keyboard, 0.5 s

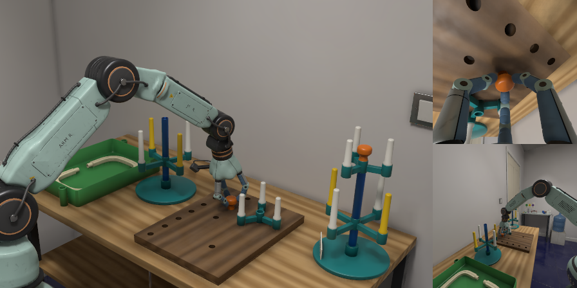R 55 760 1438, 17 98 13, 59 -21 78, 31, tips 0 -24 147, 19 11 147, -21 12 147. Base. Camera 821, 1 38 93, 100 -2 0

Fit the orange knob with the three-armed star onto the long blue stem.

> d15 r69 s14 q3 x19 thumb 0 27 -14 index -32 -17 -22 middle 32 -18 -22
